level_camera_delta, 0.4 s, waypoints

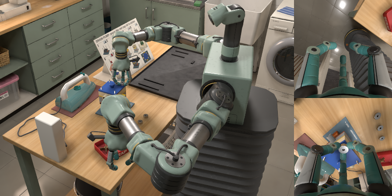R -132 902 1443, -1 100 0, -5 0 -100, 20, tips 0 -16 146, 15 10 146, -16 10 146. L -99 835 810, 0 100 0, -49 0 87, 37, tips 0 27 146, 23 -13 146, -23 -13 146. Base. Camera 1060, 0 57 82, 100 0 0

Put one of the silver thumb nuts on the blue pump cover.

R502500499500608500485t500508496i486492493m516492491 L500500500500500500500t500499500i500500500m500501500 B500500500
